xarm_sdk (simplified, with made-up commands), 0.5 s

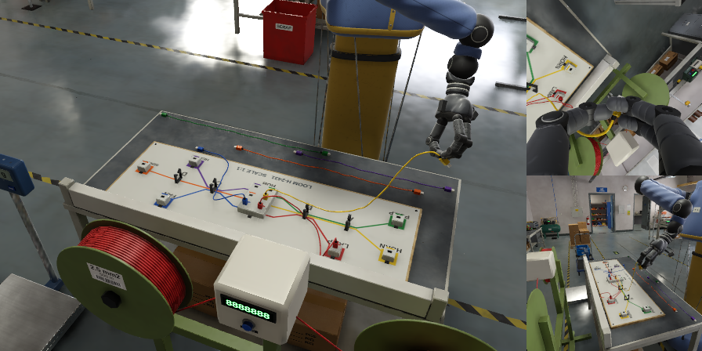R 907 158 392, 68 -12 -72, 68 45 57, 0, tips 0 -14 161, 15 -2 157, -15 17 162. Base. Camera 1975 -197 1184, -76 -10 -64, -13 99 0
arm.set_servo_cartesian([907.5, 158.2, 391.7, 141.5, 23.0, 106.1])
arm.set_gripper_position(0)
arm.move_thumb(0.0, -13.5, 160.8)
arm.move_index(15.2, -1.7, 156.6)
arm.move_middle(-15.2, 16.8, 161.8)
base.move(0.0, 0.0, 0.0)

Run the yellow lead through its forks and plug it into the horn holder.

arm.set_servo_cartesian([885.5, 83.3, 467.5, 139.9, 18.1, 104.9])
arm.move_thumb(0.0, 3.4, 149.8)
arm.move_index(15.2, -7.1, 152.7)
arm.move_middle(-15.2, -6.2, 147.8)
base.move(0.0, -0.1, 0.0)
